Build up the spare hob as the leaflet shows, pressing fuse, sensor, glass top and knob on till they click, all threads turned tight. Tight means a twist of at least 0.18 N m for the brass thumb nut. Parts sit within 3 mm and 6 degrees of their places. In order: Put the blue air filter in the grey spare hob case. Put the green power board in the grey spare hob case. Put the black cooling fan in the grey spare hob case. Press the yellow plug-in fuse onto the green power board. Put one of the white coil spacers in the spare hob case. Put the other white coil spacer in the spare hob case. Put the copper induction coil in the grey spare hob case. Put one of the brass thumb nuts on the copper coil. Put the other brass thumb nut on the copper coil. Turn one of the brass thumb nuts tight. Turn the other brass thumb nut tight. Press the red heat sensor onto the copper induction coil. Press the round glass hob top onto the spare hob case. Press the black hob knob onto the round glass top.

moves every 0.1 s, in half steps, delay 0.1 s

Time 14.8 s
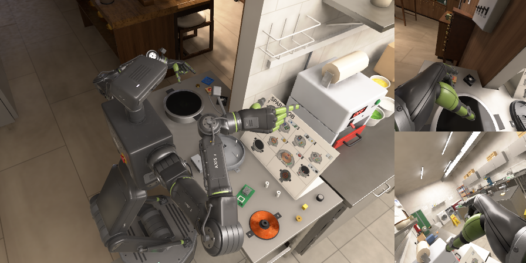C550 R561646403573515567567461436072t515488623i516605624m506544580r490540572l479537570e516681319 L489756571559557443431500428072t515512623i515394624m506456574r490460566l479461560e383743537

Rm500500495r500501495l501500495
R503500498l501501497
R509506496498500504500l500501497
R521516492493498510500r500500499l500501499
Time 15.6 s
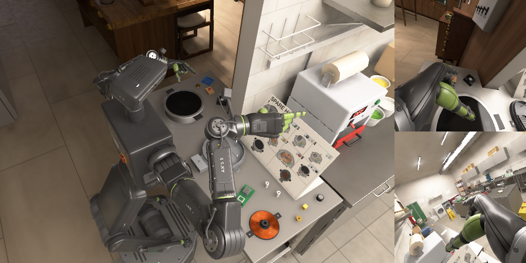C550 R570655401568531567573465442072t515488623i515606624m506544574r490540566l479539560e519690317 L489756571559557443431500428072t515512623i515394624m506456574r490460566l479461560e383743537

R567586480478484534500
R568600481478478534500
R564612482481472534500
R558622484484466532500
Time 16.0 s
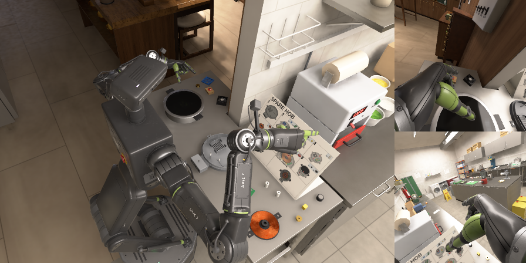C550 R583676397547556568588477458072t515488623i515606624m506544574r490540566l479539560e523706317 L489756571559557443431500428072t515512623i515394624m506456574r490460566l479461560e383743537

R552628489486462528500
R544636492491460524500
R534636495496460521500
R523636498501462514500
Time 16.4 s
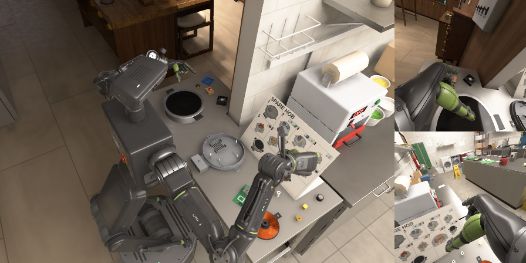C550 R592705395513568572599495487072t515488623i515606624m506544574r490540566l479539560e523726320 L490756571559557443431499428072t515512623i515394624m506456574r490460566l479461560e383743537

R516630501506464511500
R510624503508468507500
R505616506510472503500e474566519
R499608508511478502500e473558518
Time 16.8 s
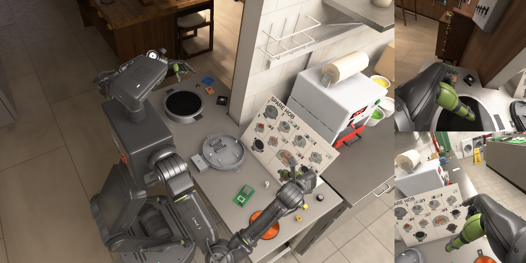C550 R595732396489565575599502513072t515488623i515606624m506544574r490540566l479539560e519743325 L490756570559557443431499428072t515512623i515394624m506456574r490460566l479461560e383743537

R493592508510482500500e476550518
R492576506509486498500e479544518
R493560508507490500500e482534516
R494544505504494499500e488524511
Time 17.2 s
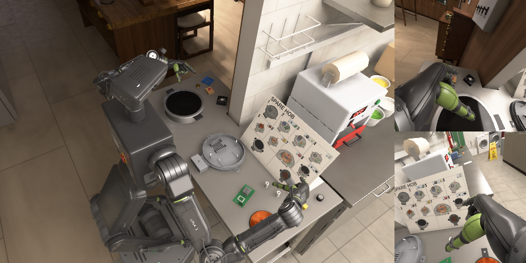C550 R593751398479559578597501526072t515488623i515606624m506544574r490540566l479539560e514753328 L490756571559557443431499428072t515512623i515394624m506456574r490460566l479461560e383743537

R495524504e492514506 L499500498
R497508500502500499500e496504501
hold
hold
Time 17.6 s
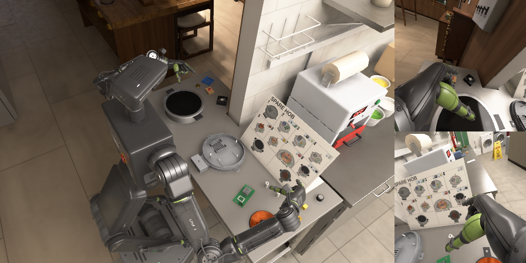C550 R592756399478557579596500527072t515488623i515606624m506544574r490540566l479539560e513755329 L490756570559557443431500428072t515512623i515394624m506456574r490460566l479461560e383743537

hold
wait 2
R499496498
hold
hold
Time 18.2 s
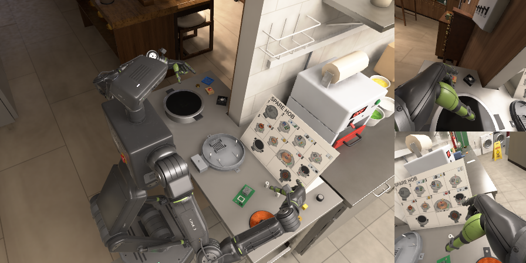C550 R592756398478557579596500527072t515488623i515606624m506544574r490540566l479539560e513754329 L490756570559557443431499428072t515512623i515394624m506456574r490460566l479461560e383743537

hold
L516498521508500507500t500490502i500510502
L534502542514498512500t500488501i500511501
L547512557519496518500t500487501i500510501
L548528561524494525500t500497500i500504500e562480539
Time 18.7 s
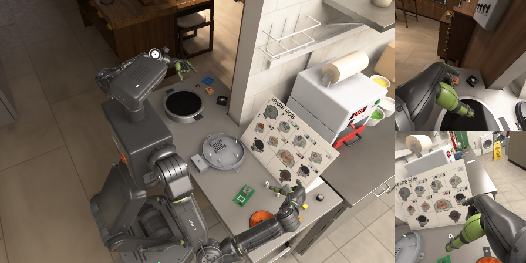C550 R592756398478558579596500527072t515488623i515606624m506544574r490540566l479539560e513754329 L494757576556564447431500428056t515502625i515405625m506456574r490460566l479461560e390737544

L552536566530492533500t500498500e584510529
L556542565533492538500t500488501i500514501m500500498r500500498l500500499e601520525
L561546565537492540500t500498500i500501500m501500500r500500499l500501500
L561548565538490541500t501484500i501517500m500500498r500499498l500500499
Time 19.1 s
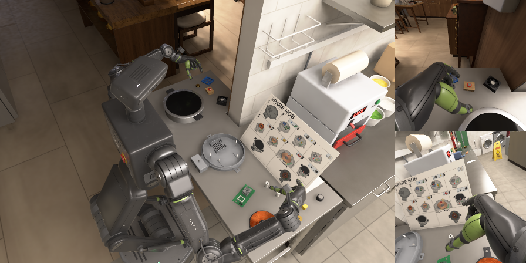C550 R593756399478558579596500527072t515488623i515606624m506544574r490540566l479539560e513754329 L505766591539585465435499424043t515494625i515414626m506456573r490460566l479461559e410740549

L559550563536490541500t500504499i500495499m500500501r500500501l500500501
L557552560533492538500r500500501
L549552553528494534500
L542548546523494528500
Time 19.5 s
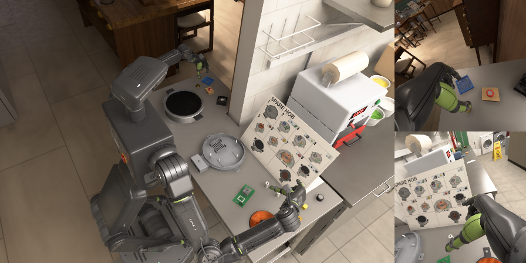C550 R593756398478558579596500527072t515488623i515606624m506544574r490540566l479539560e513754329 L516778606514598489440499420046t515495625i515411626m506456574r490460566l479461560e434739549

L532544536517496520500
L524542525512498513500
L512528513509498508500
L505512504
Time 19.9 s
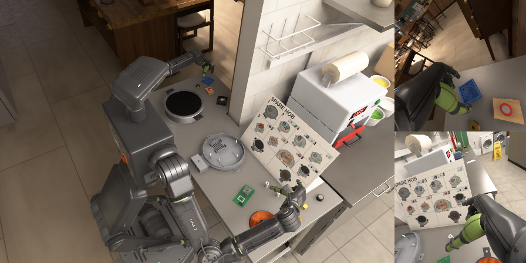C550 R593756398478557579596500527072t515488623i515606624m506544574r490540566l479539560e513754329 L522788613501600499442499419048t515496624i515410625m506456574r490460566l479461560e448738546

hold
hold
hold
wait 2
L496498498
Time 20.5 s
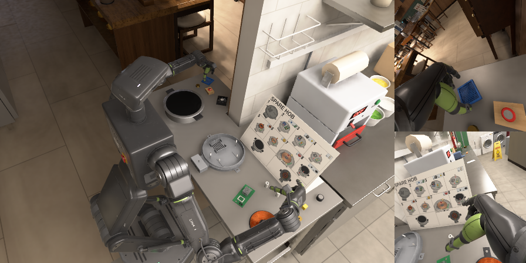C550 R593756398478557579596500527072t515488623i515606624m506544574r490540566l479539560e513754329 L523789614500600500442500418048t515496624i515410625m506456574r490460566l479461560e449738546

hold
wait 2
L497498500
L494500499502500499500
L490504497503500498500
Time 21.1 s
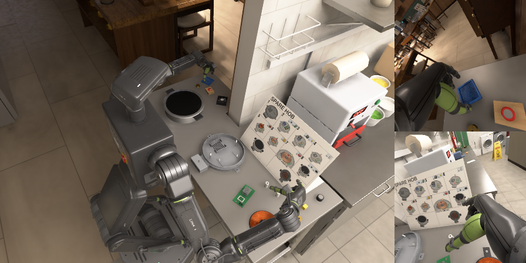C550 R593756398478557579596500527072t515488623i515606624m506544574r490540566l479539560e513754329 L522789614500600500442500418048t515496624i515410625m506456574r490460566l479461560e448738546

L490506497
L494508499500500497500
L497510500
L499510498
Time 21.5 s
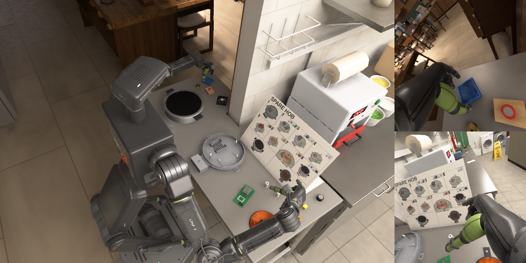C550 R593756398478557579596500527072t515488623i515606624m506544574r490540566l479539560e513754329 L521790614502600502442502418048t515496624i515410625m506456574r490460566l479461560e446740546

L499508498
L499508498
L497510500
L497510500
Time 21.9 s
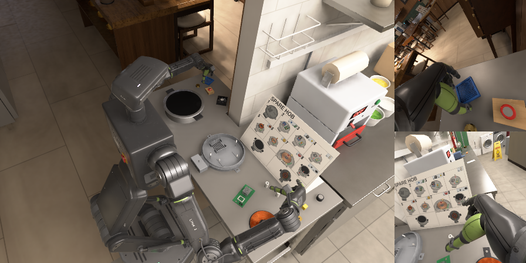C550 R593756398478557579596500527072t515488623i515606624m506544574r490540566l479539560e513754329 L521793614502600502442502418048t515496624i515410625m506456574r490460566l479461560e446741546

L499510498
L499508498
L497506500
L497504500
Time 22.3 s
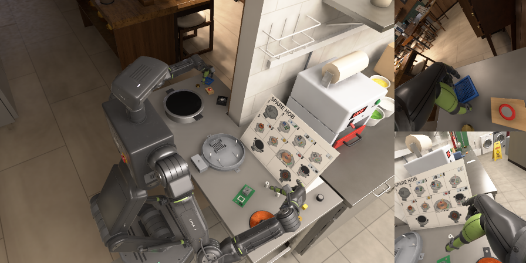C550 R593756398478557579596500527072t515488623i515606624m506544574r490540566l479539560e513754329 L521795614502600502442502418048t515496624i515410625m506456574r490460566l479461560e447741545

L497504500
L497506500
L497498500
hold
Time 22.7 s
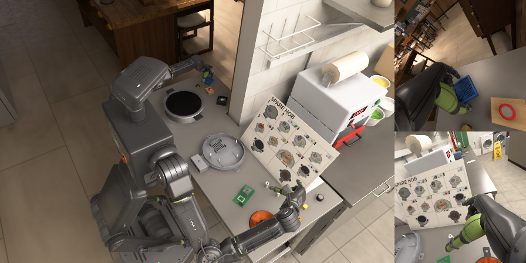C550 R593756398478557579596500527072t515488623i515606624m506544574r490540566l479539560e513754329 L521796614502600501442502418048t515497624i515410625m506456574r490460566l479461560e447741545

hold
hold
hold
hold
Lt500497500i500503500
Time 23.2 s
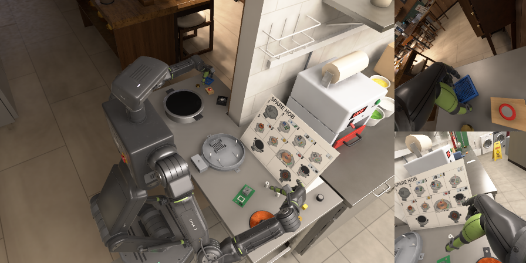C550 R593756398478557579596500527072t515488623i515606624m506544574r490540566l479539560e513754329 L521795614502600502442502418049t515497624i515410625m506456574r490460566l479461560e447741545

Lt500494500i500506500
hold
Lt500495500i500505500
Lt500495500i500505500
Lt500495500i500505500
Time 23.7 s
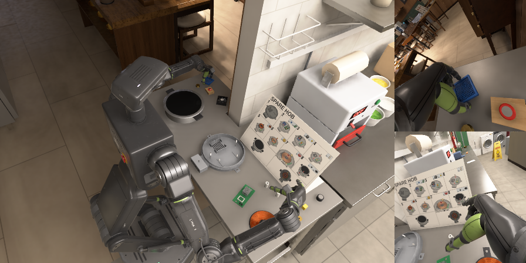C550 R593756398478557579596500527072t515488623i515606624m506544574r490540566l479539560e513754329 L521795614502600502442502418040t515492624i515417625m506456574r490460566l479461560e447741545

Li500505500
L499500498t500497500i500503500m500500499l500500499
Lt500495500i500505500m500500497r500500497l500500497
L499502498t500494500l501500497
L497504500i500505500m500500497r500500497
Lt501494500m500500497r500500497l501499498
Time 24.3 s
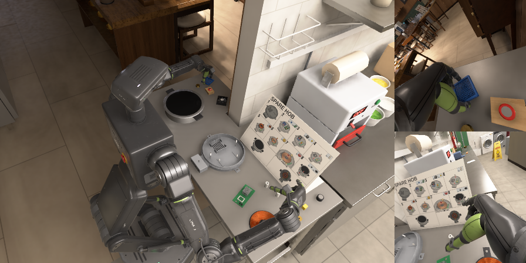C550 R593756398478557579596500527072t515488623i515606624m506544574r490540566l479539560e513754329 L521795613502600502442502418038t515490624i515419626m506456571r490460563l479461557e447741545

hold
Lm500500497r500499498l500499498
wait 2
L497502500
L497500500
L497498500
L497494500
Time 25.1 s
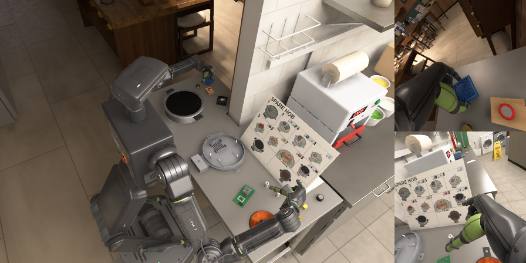C550 R593756398478557579596500527072t515488623i515606624m506544574r490540566l479539560e513754329 L521795613502600502442502418038t515490624i515419626m506456567r490459561l479460555e447741545

L497488500
L497482500
L500470493
L501456482500502500500
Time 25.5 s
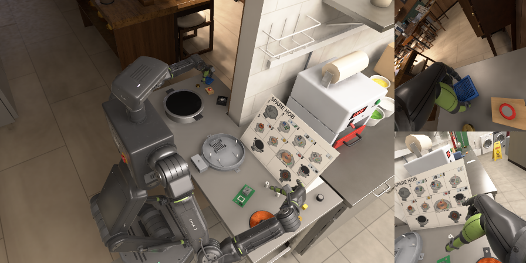C550 R593756398478557579596500527072t515488623i515606624m506544574r490540566l479539560e513754329 L521793613502600502442502418037t515490624i515419626m506456567r490459561l479460555e446741546

L500448460500504500500
L502448439500504500500
L503456418500506500500
L505462404498508501500
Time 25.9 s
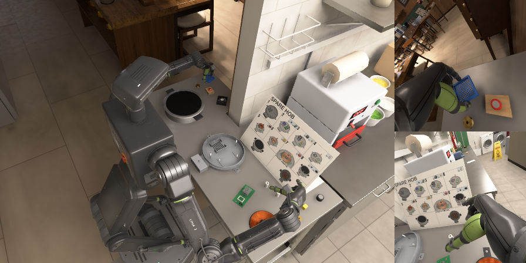C550 R593756398478557579596500527072t515488623i515606624m506544574r490540566l479539560e513754329 L522783603502600502440503420037t515490624i515419626m506456567r490459561l479460555e437742547

L507470395498508501500
L507476392497508500500
L506484391497510500500e486508498
L506488391498510501500
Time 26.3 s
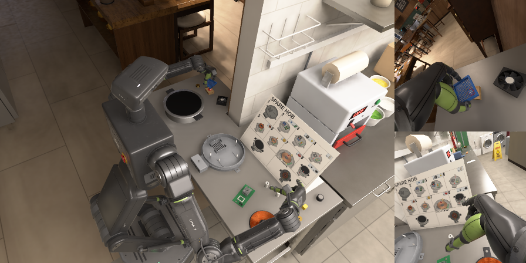C550 R593756398478557579596500527072t515488623i515606624m506544574r490540566l479539560e513754329 L524777581502600502436503424037t515490624i515419626m506456567r490459561l479460555e432745547

L507490392498510501500
L507494392498512501500
L507496392497512500500
L506498391497512500500
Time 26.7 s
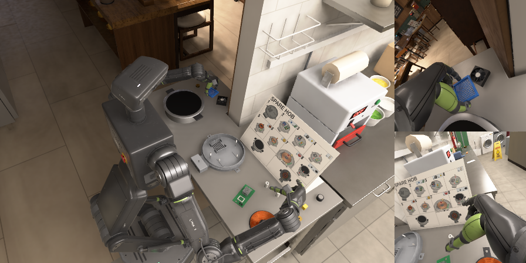C550 R593756398478557579596500527072t515488623i515606624m506544574r490540566l479539560e513754329 L525775558502600502430503429037t515490624i515419626m506456567r490459561l479460555e433748545

L506500391498510501500
L507500392498510501500
L507504392498512501500
L505506394498512501500e538518477
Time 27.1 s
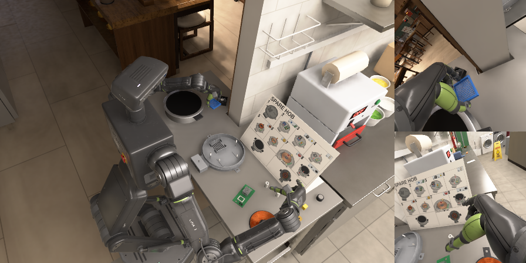C550 R593756398478557579596500527072t515488623i515606624m506544574r490540566l479539560e513754329 L527776535502600501424502435037t515490624i515419626m506456567r490459561l479460555e439753540

L505508394498510501500
L507508395498510501500
L507512395498510501500
L505514396500510500500t499495500i501506500r500499499
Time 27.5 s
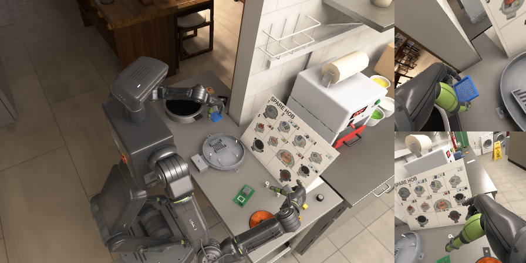C550 R593756398478557579596500527072t515488623i515606624m506544574r490540566l479539560e513754329 L529778512501600500419501441037t515490624i515419626m506456567r490459561l479460555e448758533

L505518399499508498500
L505522404500508500500
L504526415498506501500e535518456
L503528428498504501500
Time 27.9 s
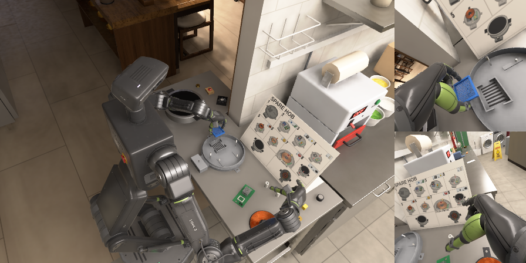C550 R593756398478557579596500527072t515488623i515606624m506544574r490540566l479539560e513754329 L530783490501600501416501446037t514490624i515419626m506456567r490458560l479460554e456764523

L501532447500504500500
L500534463
L498522481499502498500
hold
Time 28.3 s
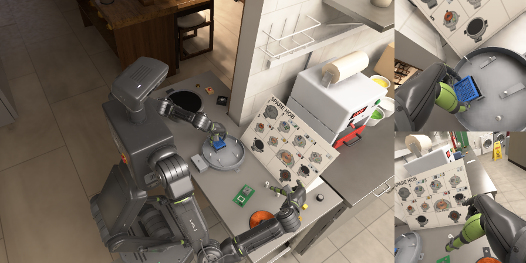C550 R593756398478557579596500527072t515488623i515606624m506544574r490540566l479539560e513754329 L531790480500600500415500448037t514490624i515419626m506456567r490458560l479460554e457767518

Lt501494500i500505499
L497498502
hold
hold
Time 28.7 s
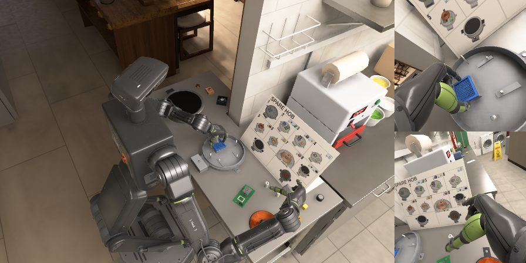C550 R593756398478557579596500527072t515488623i515606624m506544574r490540566l479539560e513754329 L531790480501600500415501448037t514490624i515419625m506456567r490458560l479460554e457767518

hold
L497498502
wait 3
L500500503
L499502506498498497500
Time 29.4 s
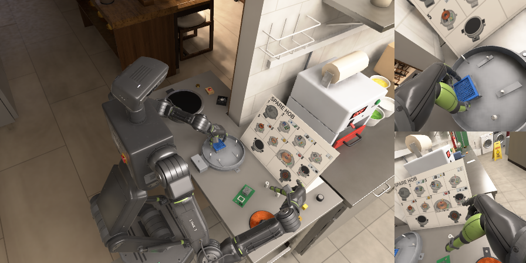C550 R593756398478557579596500527072t515488623i515606624m506544574r490540566l479539560e513754329 L531790480501600500415501448037t515490624i515419625m506456567r490458560l479460554e457767518

L500506507
L498508504
L498510501499500498500
L497510500
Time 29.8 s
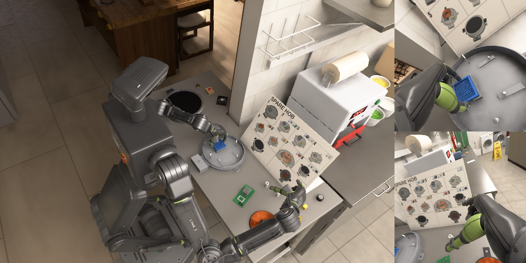C550 R593756398478557579596500527072t515488623i515606624m506544574r490540566l479539560e513754329 L532792481502600499415501447037t515490624i515419625m506456567r490458560l479460554e455767518

L497510500
L497508500
L498506501
hold
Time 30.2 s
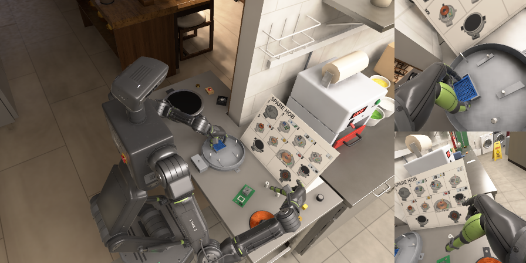C550 R593756398478557579596500527072t515488623i515606624m506544574r490540566l479539560e513754329 L532794481503600498415501447037t514490624i515419625m506456567r490458560l479460554e454768518

L496500501
L496500501
hold
hold
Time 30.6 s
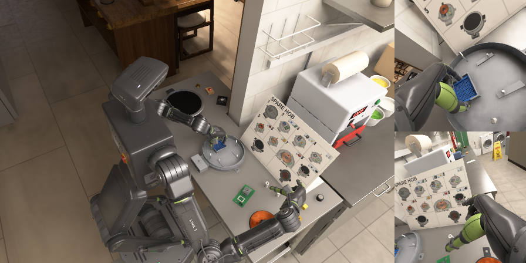C550 R593756398478557579596500527072t515488623i515606624m506544574r490540566l479539560e513754329 L531795481503600498415502447037t515490624i515419625m506456567r490458560l479460554e454768518

L498500501
L498502501
L498504501t502494500
hold
L497498500
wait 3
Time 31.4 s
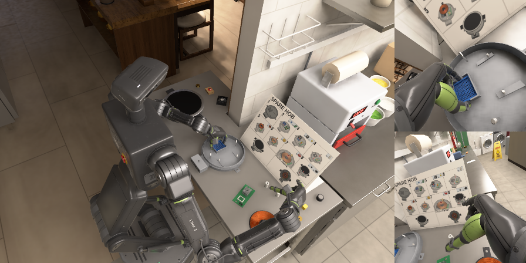C550 R593756398478557579596500527072t515488623i515606624m506544574r490540566l479539560e513754329 L532795481503600498415501447037t515490625i515419625m506456567r490458560l479460554e454768518

hold
hold
R476504508496492498500t500508502i500493502 Lt500496500i500503500
R456514518490484497500t500512501i500489501 Lt500499500i500501500
R445528523486478495500t500512501i500487501 Lt500502500i500498500
